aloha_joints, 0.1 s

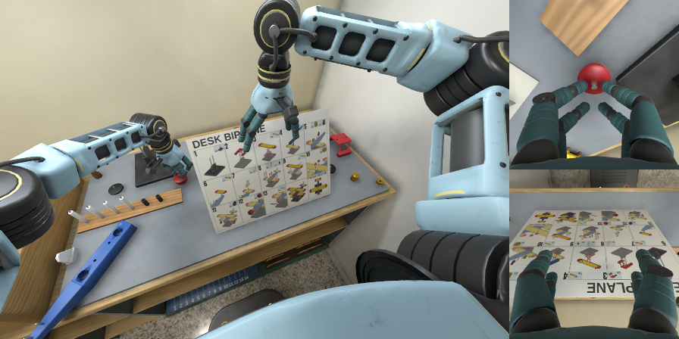R joints 117 49 -98 106 -69 97 148, 438 -184 283, 0 0 -100, 0 100 0, 112, tips 19 -66 131, 19 66 131, -19 66 131, -19 -66 131. L joints 91 9 -115 48 -71 65 81, 617 78 54, 8 -9 -99, 71 70 0, 17, tips 19 16 130, 19 -17 130, -19 -14 131, -19 14 131. Torso joints 729. Base. Head -21 50. Camera 126 -28 574, 59 -22 -77, -35 -94 0
[1.585, 0.150, -2.007, 0.842, -1.237, 1.136, 1.409, 0.15, 0.019, 0.016, 0.130, 0.019, -0.017, 0.130, -0.019, -0.014, 0.131, -0.019, 0.014, 0.131, 2.046, 0.849, -1.706, 1.855, -1.209, 1.697, 2.579, 1.00, 0.019, -0.066, 0.131, 0.019, 0.066, 0.131, -0.019, 0.066, 0.131, -0.019, -0.066, 0.131, 0.729, 0.000, 0.000, 0.000, -0.361, 0.880]

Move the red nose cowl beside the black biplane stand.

[1.582, 0.151, -2.007, 0.839, -1.238, 1.133, 1.408, 0.28, 0.019, 0.023, 0.131, 0.019, -0.025, 0.131, -0.019, -0.017, 0.130, -0.019, 0.018, 0.130, 2.045, 0.848, -1.706, 1.853, -1.209, 1.697, 2.578, 1.00, 0.019, -0.066, 0.131, 0.019, 0.066, 0.131, -0.019, 0.066, 0.131, -0.019, -0.066, 0.131, 0.729, 0.000, 0.000, 0.000, -0.361, 0.880]
